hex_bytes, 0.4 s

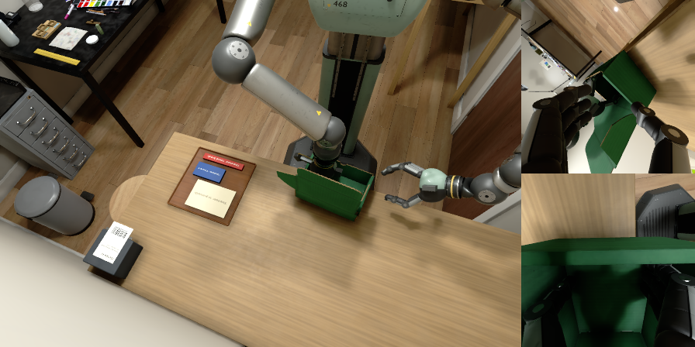R 112 931 454, -1 100 1, 42 0 91, 98, tips 0 -58 146, 23 59 147, 0 58 147, -23 57 148. L 305 828 397, -77 52 37, -1 56 -83, 59, tips 0 44 145, 23 -33 147, 0 -33 147, -23 -31 147. Base. Camera 1774, -8 88 47, 100 9 0

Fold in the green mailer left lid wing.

8336F97FE7FC8037B201D8007D37EF80080E7F480080E7F68008137F97BD87690B78C7D931AA478007B27ED8008447FB8008417F58008367F4800800800
